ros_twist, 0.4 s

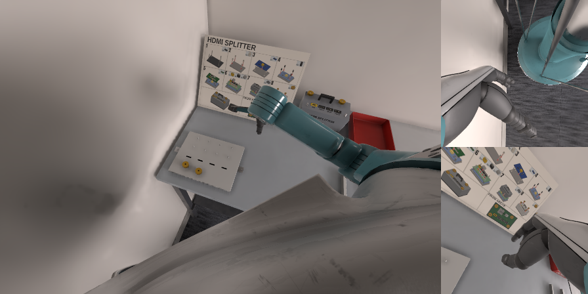R 388 -334 996, 0 -1 -100, 55 -83 0, 21, tips 15 22 124, 15 73 126, 6 44 75. L -23 256 644, -71 0 -70, -70 3 71, 96, tips 15 12 123, 21 -106 124, 4 -106 125. Base. Head -26 57. Camera 94 -30 1480, 49 -23 -84, -43 -90 0

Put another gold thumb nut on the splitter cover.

right_twist: {linear: {x: -0.005, y: 0.229, z: -0.037}, angular: {x: 0.02, y: -0.01, z: 0.35}}
right_gripper: {position: 0.022}
right_thumb: {thumb_x: 0.000, thumb_y: 0.000, thumb_z: 0.000}
right_index: {index_x: 0.000, index_y: 0.000, index_z: 0.000}
right_middle: {middle_x: 0.000, middle_y: 0.000, middle_z: 0.000}
left_twist: {linear: {x: 0.000, y: 0.000, z: 0.000}, angular: {x: 0.00, y: 0.00, z: 0.00}}
left_gripper: {position: 0.096}
left_thumb: {thumb_x: 0.000, thumb_y: 0.000, thumb_z: 0.000}
left_index: {index_x: 0.000, index_y: 0.000, index_z: 0.000}
left_middle: {middle_x: 0.000, middle_y: 0.000, middle_z: 0.000}
cmd_vel: {linear: {x: 0.000, y: 0.000}, angular: {z: 0.000}}
head: {pan: 0.00, tilt: 0.00}
